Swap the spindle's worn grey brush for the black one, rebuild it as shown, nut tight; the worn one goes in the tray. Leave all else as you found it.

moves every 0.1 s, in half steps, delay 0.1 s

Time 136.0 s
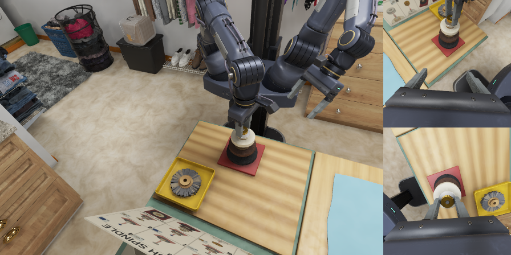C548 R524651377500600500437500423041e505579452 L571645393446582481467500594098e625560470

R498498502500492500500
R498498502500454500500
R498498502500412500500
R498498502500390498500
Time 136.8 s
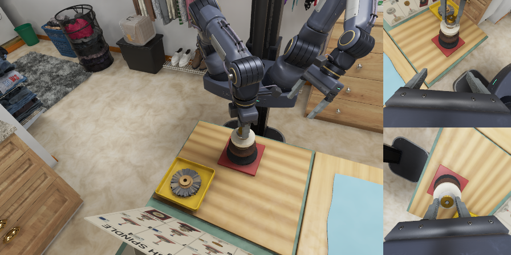C548 R523651376500600500524500403041e499581451 L571645393446582481467500594098e625560470

R498498504500382500500
R500498504500382500500
R498498502500382500500
R500500502500382500500
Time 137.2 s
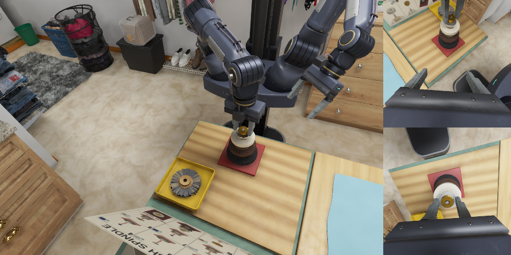C548 R523650377500600500588500453041e495583450 L571645393446582481467500594098e625560470

R498500502500384500500e476516489
R500498504500382500500
R498498502500382500500
R500498502498384500500
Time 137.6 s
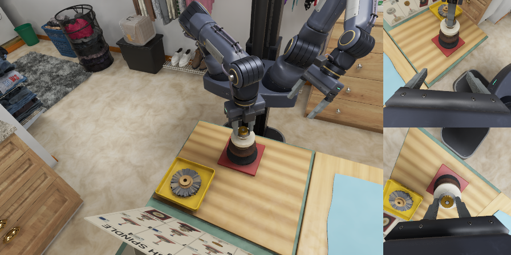C548 R523651377500600500590500544041e490586447 L571645393446582481467500594098e625560470

R500498504498384500500
R500498504500384500500
R498500504500384502500
R500500502500384500500e484520491
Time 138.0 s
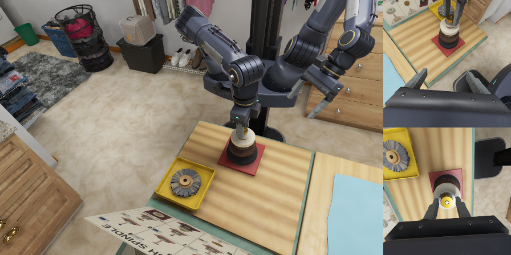C548 R524651377500600500529500596041e487588446 L571645393446582481467500594098e625560470

R498498502500382500500
R498498502500384500500
R500498502498384500500
R500500504498382500500
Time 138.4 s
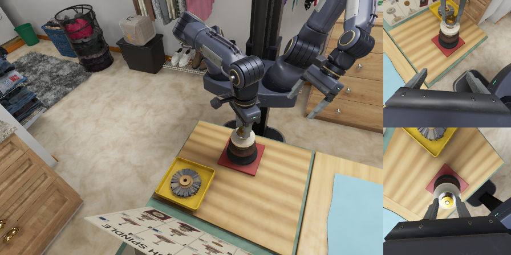C548 R523650376500600500458500591041e485591445 L571645393446582481467500594098e625560470

R500500504500390500460e488518492
R498498502500428500500
R498498502500472500500
hold
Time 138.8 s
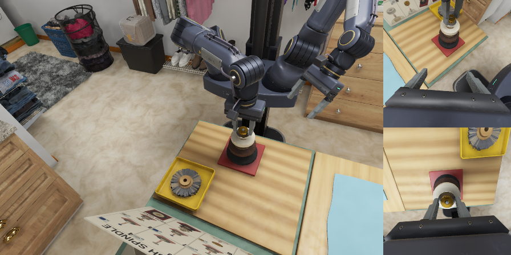C548 R523651376500600500408500539040e483594444 L571645393446582481467500594098e625560470

hold
hold
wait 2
R500498504500550500500
R500498504500600500500
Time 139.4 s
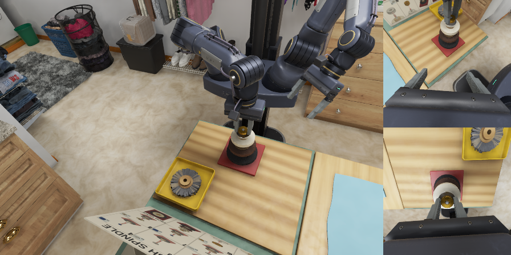C548 R523651376500600500409500541030e483593444 L571645393446582481467500594098e625560470

R500498504500624500500
R500498504500626500500e512488504
R500498504500624500500
R500498504500624500500
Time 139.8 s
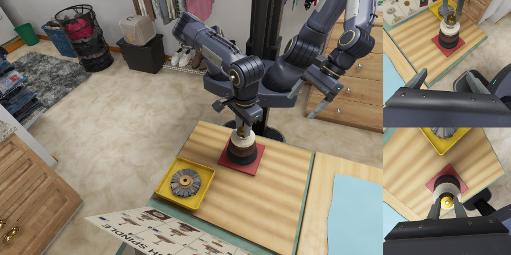C548 R523651376500600500472500596030e485590445 L571645393446582481467500594098e625560470

R500498504500624500500
R500498504500628500500
R500498502500626500500
R500498502500624500500e514490505
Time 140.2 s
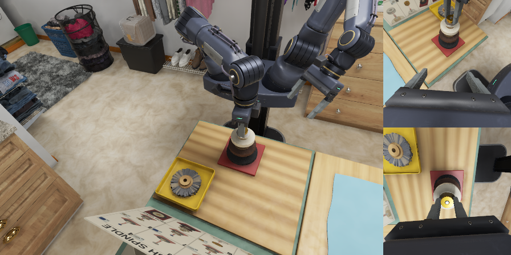C548 R523651377500600500548500588030e488587447 L571645393446582481467500594098e625560470

R500498502500624500500
R500498502500628500500
R500498502500626500500
R500498502500626500500
